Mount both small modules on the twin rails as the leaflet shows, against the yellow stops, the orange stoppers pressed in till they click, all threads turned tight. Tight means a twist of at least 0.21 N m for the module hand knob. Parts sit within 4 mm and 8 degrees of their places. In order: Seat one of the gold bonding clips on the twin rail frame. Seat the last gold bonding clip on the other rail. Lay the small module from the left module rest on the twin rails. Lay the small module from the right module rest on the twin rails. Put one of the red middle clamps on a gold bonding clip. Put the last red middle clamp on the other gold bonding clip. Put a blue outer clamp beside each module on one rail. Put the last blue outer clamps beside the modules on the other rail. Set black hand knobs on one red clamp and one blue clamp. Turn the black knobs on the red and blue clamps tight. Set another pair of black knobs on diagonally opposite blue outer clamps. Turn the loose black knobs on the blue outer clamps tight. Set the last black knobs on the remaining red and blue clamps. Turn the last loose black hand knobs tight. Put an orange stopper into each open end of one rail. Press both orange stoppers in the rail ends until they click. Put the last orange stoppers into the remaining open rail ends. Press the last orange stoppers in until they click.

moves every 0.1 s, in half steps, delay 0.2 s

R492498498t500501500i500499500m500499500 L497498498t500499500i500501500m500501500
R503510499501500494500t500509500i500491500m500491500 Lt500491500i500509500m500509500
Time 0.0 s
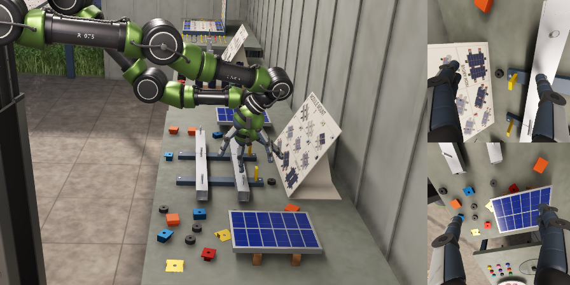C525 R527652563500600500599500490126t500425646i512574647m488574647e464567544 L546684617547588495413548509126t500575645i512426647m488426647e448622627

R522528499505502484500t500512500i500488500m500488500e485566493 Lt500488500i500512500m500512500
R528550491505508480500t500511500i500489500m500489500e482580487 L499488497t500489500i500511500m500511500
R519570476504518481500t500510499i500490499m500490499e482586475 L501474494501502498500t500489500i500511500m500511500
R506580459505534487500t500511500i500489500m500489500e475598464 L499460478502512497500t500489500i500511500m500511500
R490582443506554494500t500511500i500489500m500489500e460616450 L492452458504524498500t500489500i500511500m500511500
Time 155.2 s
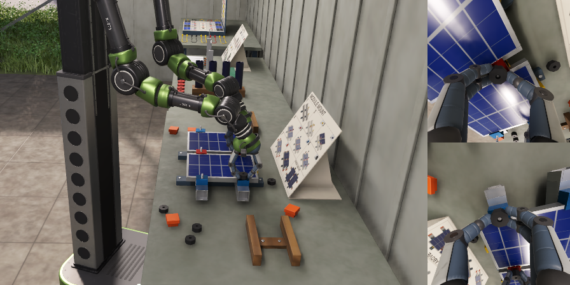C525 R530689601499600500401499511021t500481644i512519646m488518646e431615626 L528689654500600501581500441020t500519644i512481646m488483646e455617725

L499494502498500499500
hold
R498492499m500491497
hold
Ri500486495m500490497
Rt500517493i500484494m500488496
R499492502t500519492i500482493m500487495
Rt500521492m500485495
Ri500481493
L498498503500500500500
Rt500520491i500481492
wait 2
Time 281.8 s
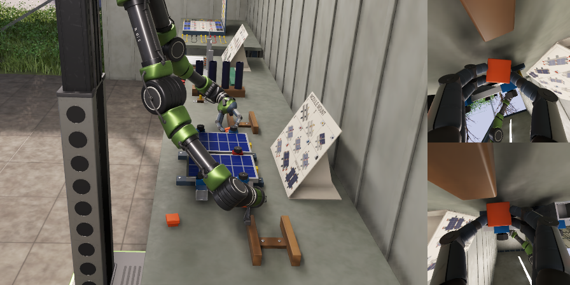C525 R531701580497557582400500497034t500475644i512526646m488526646e464612574 L525701729508563423596475489034t500525644i512474646m488474646e457612729

L505504499490484532500
hold
hold
hold
Rt500522492m500479493
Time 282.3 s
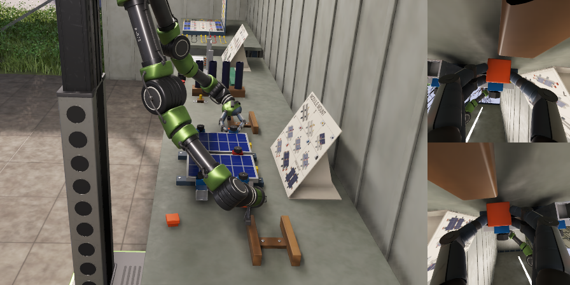C525 R531701580497557582400500497034t500475644i512526646m488526646e464612574 L527702728503557418600500503034t500525644i512474646m488474646e461611730

hold
L500498500
hold
hold
hold
R497498501
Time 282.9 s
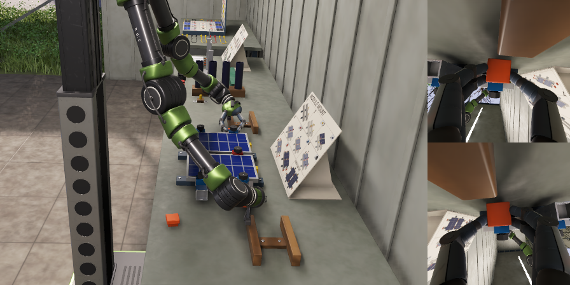C525 R531701580497557582400500497034t500475644i512526646m488526646e464612574 L527702728503557418600500503034t500525644i512474646m488474646e461611730

R497498505 L496496495
R497498510 L495496492
R495498513 L494496487
R496498514 L497498486
R495498516503500499500 L498498485
R498498515 L499498486
R498498515 L498498485
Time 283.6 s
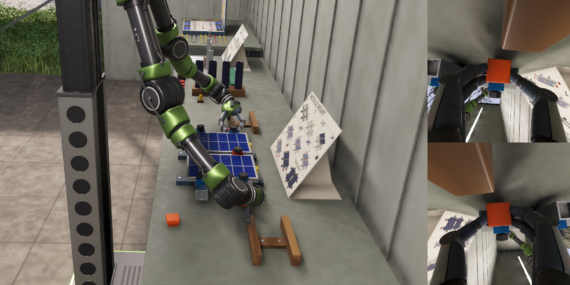C525 R531701582497558582400500497034t500475644i512526646m488526646e463613576 L526701727503557418600500503034t500525644i512474646m488474646e459612728

R498498515 L498498485
R498498515 L498498485t500478493
R498498515 L499498486
R498498515 L499500486
L499500490
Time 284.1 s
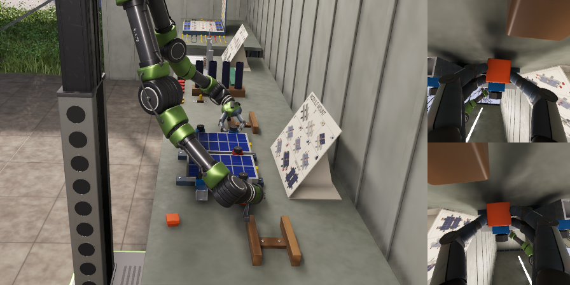C525 R531701586497557582400500497034t500475644i512526646m488526646e461614578 L526701723503557418600500503034t500525644i512474646m488474646e457613725

hold
hold
Rt500517495i500485496m500484496 Lt500483495i500516495m500516495
Rt500506499i500495499m500494499 Lt500494499i500506499m500506499
Rt500499500i500501500m500501500 Lt500501500i500499500m500499500
Rt500498500i500502500m500502500 Lt500502500i500498500m500498500
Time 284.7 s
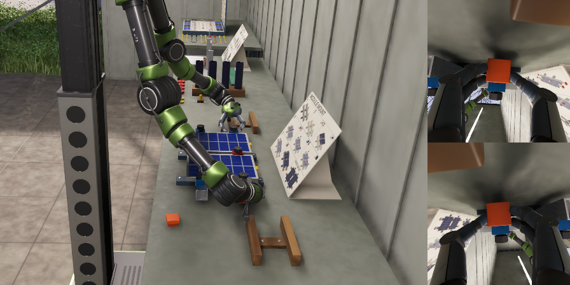C525 R531701587497557582400500497034t500475644i512526646m488526646e461614578 L526701722502558418600500503034t500525645i512474646m488474646e456614725

Rt500497500i500503500m500503500 Lt500503500i500497500m500497500
Rt500497500i500503500m500503500 Lt500504500i500497500m500497500
Li500497500m500497500
Rt500498500i500502500m500502500 Lt500503500i500498500m500498500
Rt500498500 Lt500502500
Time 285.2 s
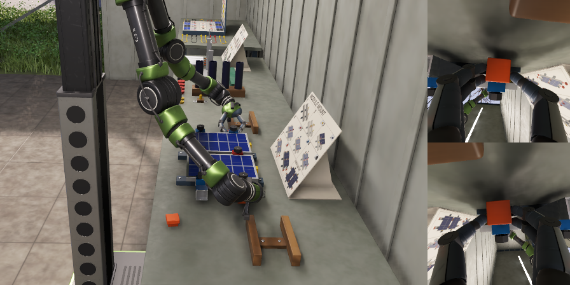C525 R531701587497557582400500497042t500471644i512530646m488530646e461614579 L526701722503557418600500503042t500529645i512470646m488470646e456614724

Rt500497501i500501500m500501500 Lt500502500i500499500
R498500499i500501500m500501500 L499498502m500499500
R498500496 L498498503
R498498492 L499498506
R498498480 L499498518
R499498467 L498498531
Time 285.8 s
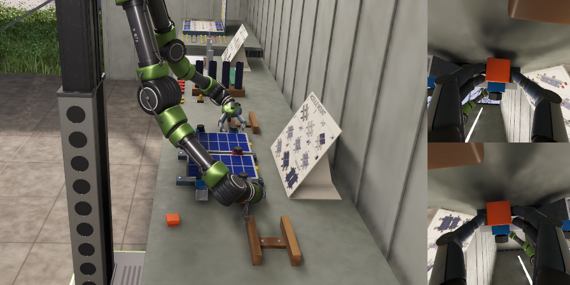C525 R531701587497557582400500497047t500467645i512532646m488531646e461614578 L526701722503557418600500503047t500532645i512468646m488468646e456614725

R502500462497500501500 L499500537
R505500464 L503500534503500499500
R516504477493500500500 L514506523507500500500
R528510489488500500500 L528510512512500500500
R536514498484500500500 L537514504513500501500
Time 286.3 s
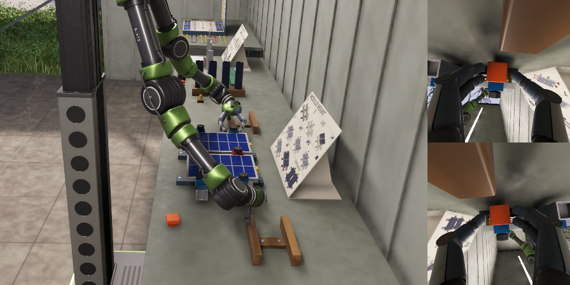C525 R532702580497558582400500497047t500467645i512532646m488531646e465612573 L527702728503559419600500503047t500532645i512468646m488468646e460611730

R538514502484500500500 L539514500516500500500
R530510504 L529510499
R517504506494500499500 L516504496507500500500
R507500509497500498500 L505502491
R499500513 L499500486
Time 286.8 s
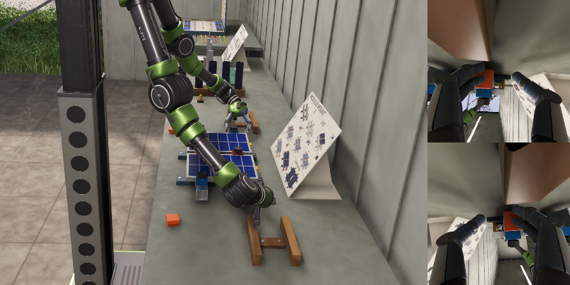C525 R539704580497565576400499497047t500467645i512532646m488531646e469610573 L534704729502565424600500503047t500532645i512468646m488468646e465609731

R496502519 L498502480
R496504523 L497502475t500501501m500500501
R497506528m500501501 L498504468
R495506532m500501502 L497506466m500499502
R495506532 L497506466
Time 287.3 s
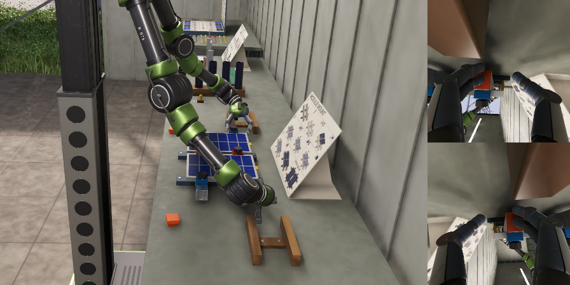C525 R539705581497566575400501496047t500467645i512532646m488532645e469610574 L535705728502566425600499502048t500533645i512468646m488468645e465610730

Rm500500504 Lm500500503
Lm500501504
hold
Rm500499505 Lm500502505
hold
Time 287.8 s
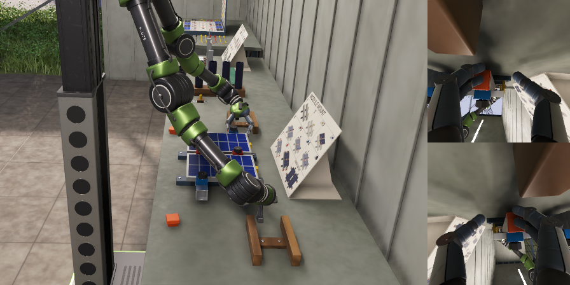C525 R540705582496567574400501494048t500467645i512532646m488533644e470610574 L535705728501567426600498500049t500533646i512468646m488466644e466609730

R492506525t500491500i500509500m500509505 L493506473t500509500i500491500m500492505
R491504515t500485500i500515500m500518504 L491504483t500515500i500485500m500483504
R491502504i500514500m500522503 L491502495m500480503
R491502492m500524502 L490502505m500478502
R487492483501504498500m500525500 L485492517499496497500m500476500
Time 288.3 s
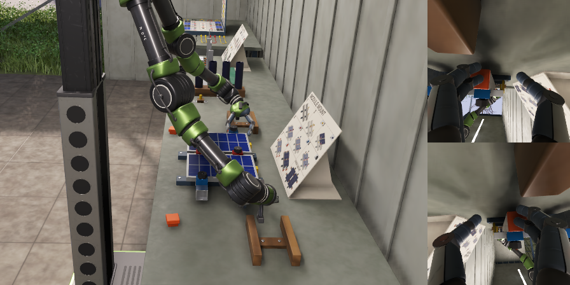C525 R540704581496566575400501494066t500455646i512543647m488534647e470610573 L536704728501566425600499500067t500545646i512457647m488465648e466609731

R485470470500498493500m500520498 L484474530503504488500m500481498
R480452467493486473500m500500498 L480460537512518465500m500499498
R469448477485470444500m500491499 L471456534525536435500m500508499
R458454491475452417500m500489499 L460462525536554412500m500510499
R451462501466436401500 L452468518545566398500
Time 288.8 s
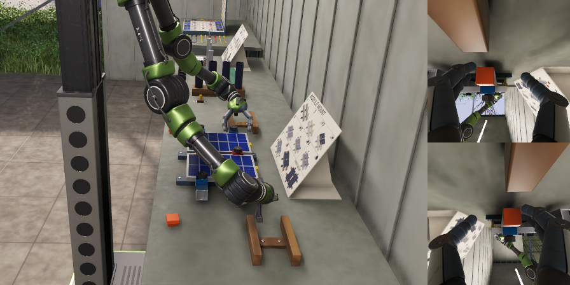C525 R537699576500568573402514488081t500452645i512546646m488554647e463613576 L532700734506570428598483492081t500548646i512454646m488446647e460612729

R446470505459426394500m500497500 L448472513553576396500
R443476506452420394500 L444478508560582400500
R443480506447414398500m500499500 L443480506567586407500
R443484506442410407500 L440484503571590417500
R441486504436406415500 L440486503576596427500
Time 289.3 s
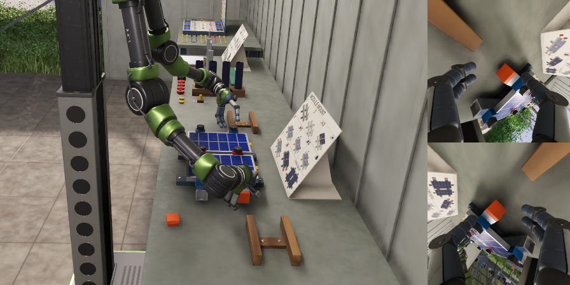C525 R527693576520579557445558440077t500452645i512546646m488548647e451616583 L523695737526581448554443438078t500548646i512454646m488452646e450615723

R440488503431404424500 L438486502581600439500
R438490502425400434500 L436488501584604453500
R438492502421396446500 L433488502586608465500
R437492500420390459500 L432490501585610479500
R436494499419386472500 L432490501585614490500
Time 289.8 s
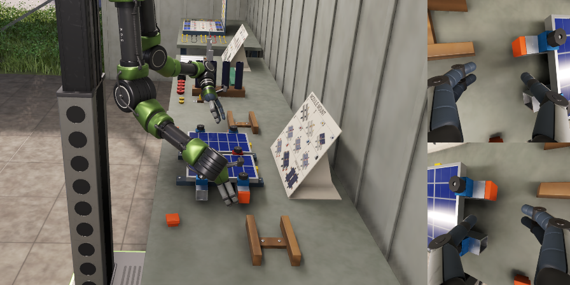C525 R514691576538587533538518409077t500452645i512546646m488547647e438618595 L509692738540589477465491407078t500548646i512454646m488452646e436618708

R438494495420384485500 L432492501583616501500
R439496494421382495500 L433494502579618512500
R438496491424380503500 L432494504572620524500
R439498489427378512500 L432496504566622535500
R440500487433376523500 L432496504558622544500
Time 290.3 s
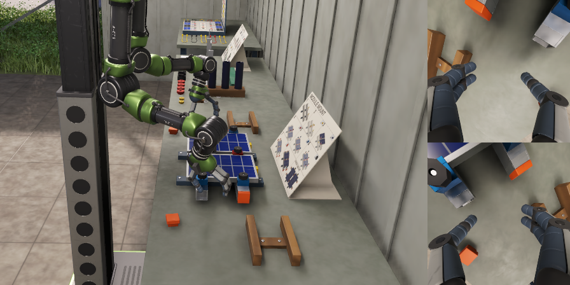C525 R502690575532594512590474465077t500452645i512546646m488547647e427618601 L496691739531595500411529464078t500548646i512454646m488452646e425618699

R442502484442376535500 L435498503550622553500
R444504480451376547500 L435500503538622560500
R448504478463378557500 L437502504524622568500
R452506476479380567500 L440504506507620574500
R454508472493382575500 L443508506492616579500
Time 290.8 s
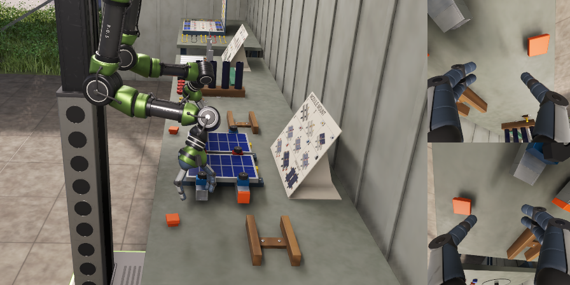C525 R489691571507599488575503566077t500452645i512546646m488547647e415616597 L480691740502598520423489562078t500548646i512454646m488452646e412616701

R457512467508386580500 L445512507475610581500
R460518462526394581500 L448516506459602580500
R468524460537414574500 L455522506453582570500
R476530462538440560500 L465530507456558553500
R484528472529464541500 L478530506468534534500
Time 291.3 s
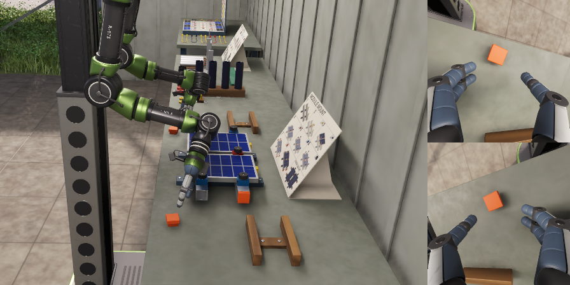C525 R480693565468593484504518598077t500452645i512546646m488547647e416616596 L469693741465592516494480598078t500548646i512454646m488452646e410615702

R493518484517482522500
R496508495 L493508500491506507500
hold
hold
hold
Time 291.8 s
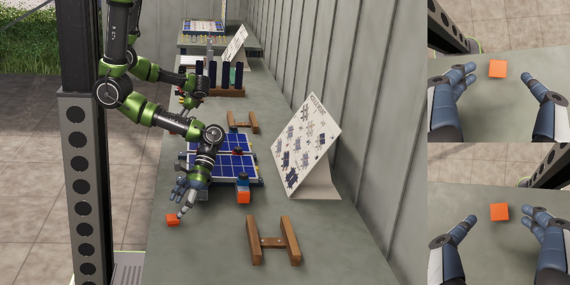C525 R477698561449586490480500598077t500452645i512546646m488547647e423617598 L465698741449586509517500599078t500548646i512454646m488452646e413616701

hold
hold
hold
L500500500
R496508500t500509500i500491500m500492500 L497508501t500492500i500509500m500509500
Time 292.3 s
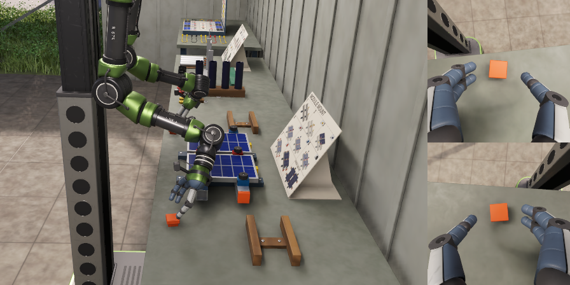C525 R477698561450586490480500598077t500452645i512546646m488547647e423617598 L465698741450586509517500599078t500548646i512454646m488452646e413616701

R492524498t500512500i500488500m500488500 L490522501t500489500i500512500m500512500
R488538497t500512500i500488500m500488500 L485538502t500489500i500512500m500512500
R486548496t500512500i500488500m500488500 L482550503t500488500i500512500m500512500
R486546496t500512500i500488500m500488500 L485546502t500488500i500512500m500512500
R489536498t500512500i500488500m500488500 L489534503t500488500i500512500m500512500
